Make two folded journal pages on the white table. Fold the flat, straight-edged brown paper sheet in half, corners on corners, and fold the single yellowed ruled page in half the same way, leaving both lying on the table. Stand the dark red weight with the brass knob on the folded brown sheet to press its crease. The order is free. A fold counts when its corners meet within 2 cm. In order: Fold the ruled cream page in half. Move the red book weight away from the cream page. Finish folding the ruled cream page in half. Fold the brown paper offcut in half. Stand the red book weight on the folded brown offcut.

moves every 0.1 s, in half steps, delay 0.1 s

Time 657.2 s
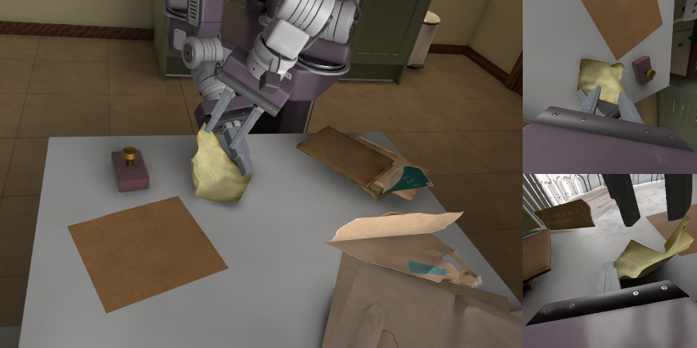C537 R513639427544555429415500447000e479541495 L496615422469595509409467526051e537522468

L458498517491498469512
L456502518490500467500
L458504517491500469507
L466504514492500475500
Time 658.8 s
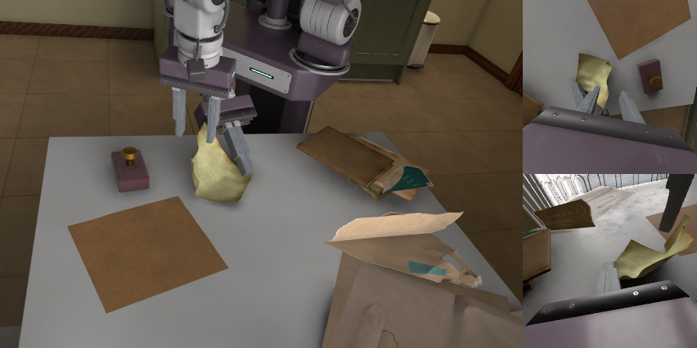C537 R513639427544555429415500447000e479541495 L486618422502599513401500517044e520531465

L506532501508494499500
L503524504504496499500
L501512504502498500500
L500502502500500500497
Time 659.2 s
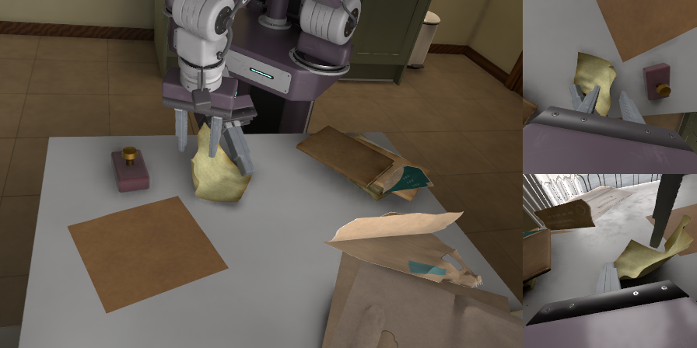C537 R513639427544555429415500447000e479541495 L487625422502598519401500512044e519536460

hold
hold
hold
hold
L500500500508492499479
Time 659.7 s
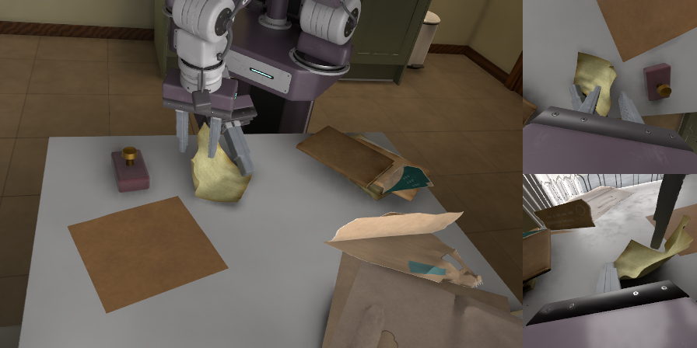C537 R513639427544555429415500447000e479541495 L487625422502598518401500513041e519536460

L500500498516486497460
L499500496514488498500
L500500498508496499500
hold
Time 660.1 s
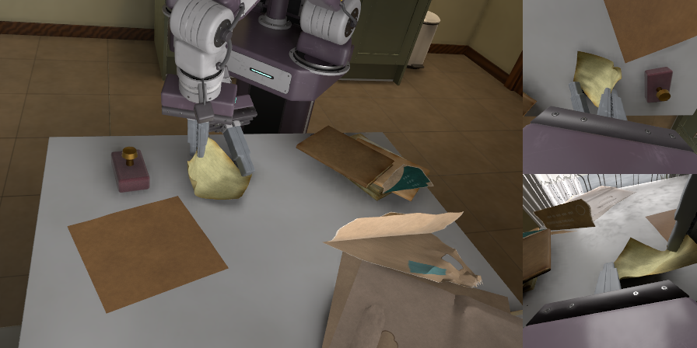C537 R513639428544555429415500447000e479541495 L487625421502596527400500505001e518541456

L500498502500500502500
L502496502499500508500
L506496501497502517500
L513494502497504527500
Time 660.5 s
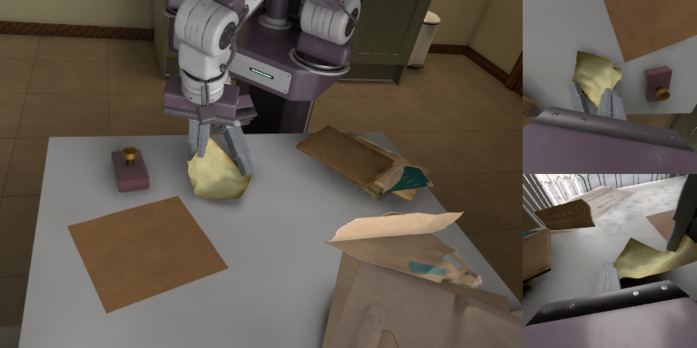C537 R513639428544555429415500447000e479541495 L488625421498596527400496506001e519541455

L515492504496506533500
L517494503494506534500
L515496504494506534500
L513500504496504535500
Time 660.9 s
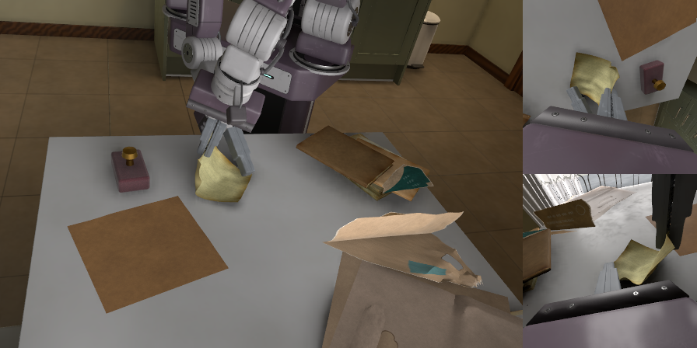C537 R513639428544555429415500447000e479541495 L491624422477594524404474511001e528533458

L513502504496504535500
L513504504496502535500
L511506504496502535500
L511510504496502537500
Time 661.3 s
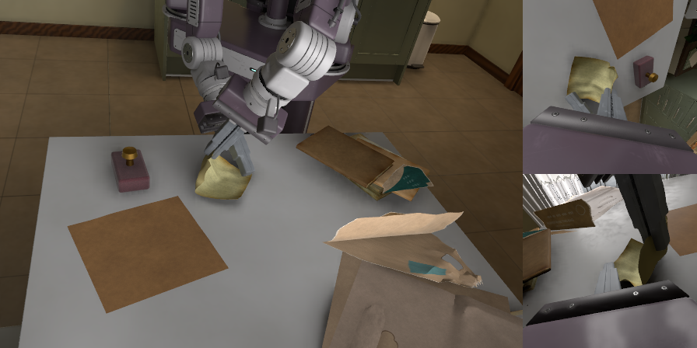C537 R513639428544555429415500447000e479541495 L494625422453586521414450514001e537530458

L511514504498504537500
L513522504498502537500
L513530504500502535500
L511530504501500528500
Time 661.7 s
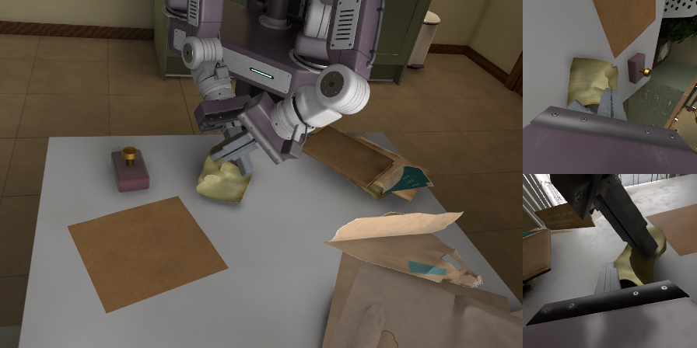C537 R513639428544555429415500447000e479541495 L496629423432570521431429516001e545534453

L509524503499500518500
L504514501497500509500
hold
hold
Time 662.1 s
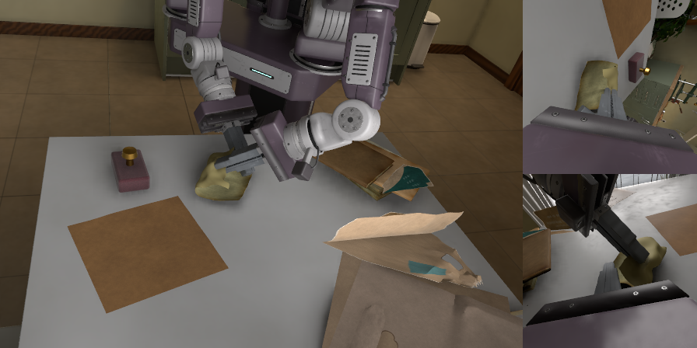C537 R513639428544555429415500447000e479541495 L498633423424562520441421516001e550540447

hold
L501502506502506502500
L502506510502514502500
L502512512501520504500
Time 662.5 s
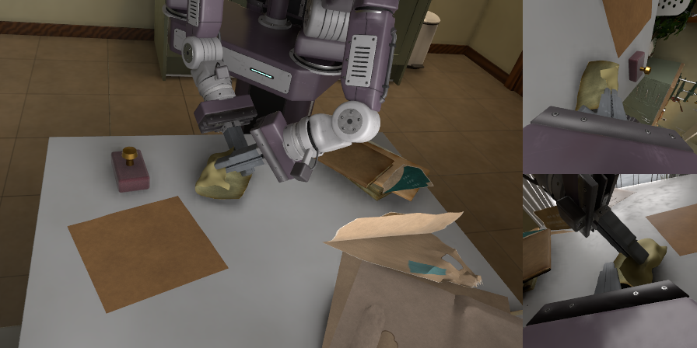C537 R513639428544555429415500447000e479541495 L498634423424561523441421517001e549541447

L502514514501522504500
L504518511501518504500
L501518508500512502500
L501516504
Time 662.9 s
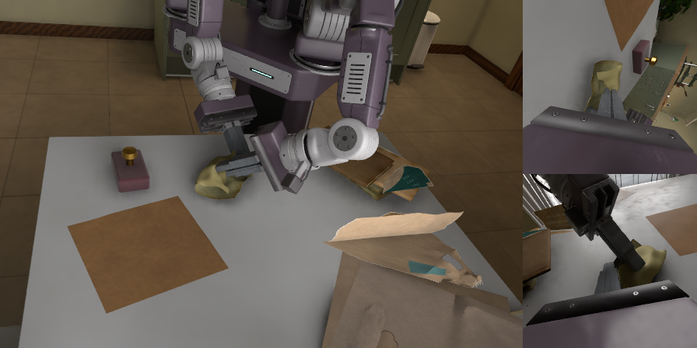C537 R513639427544555429415500447000e479541495 L499637425427559534447419524001e549547443

L499512504
hold
hold
R501498506
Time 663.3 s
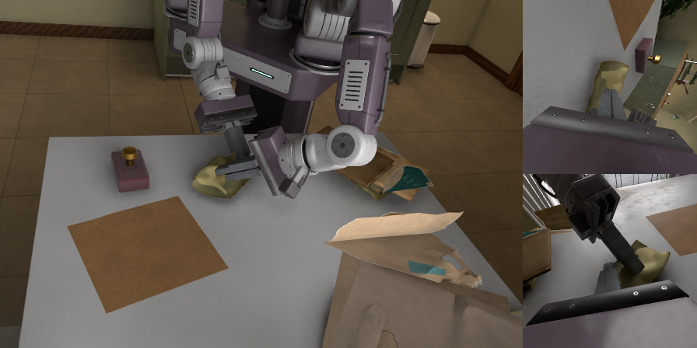C537 R513639428544555429415500447000e479541495 L499639426427558535447419525001e549550442

R504490511
R508482521
R511480529
R512480532
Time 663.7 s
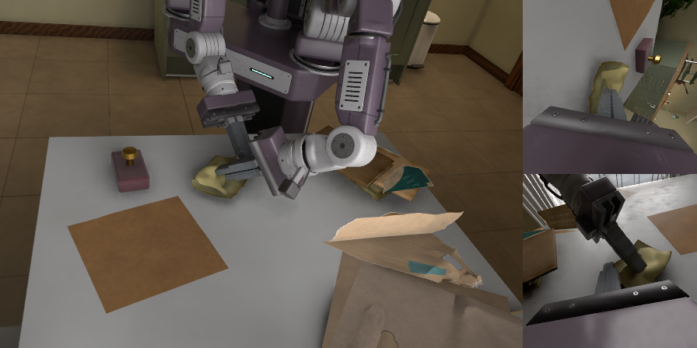C537 R514637431544556429415500447000e480539497 L499639426427558535447419525001e549550442

R510478535
R496460545505498503500
R474444551507494507518
R446444540510490508500
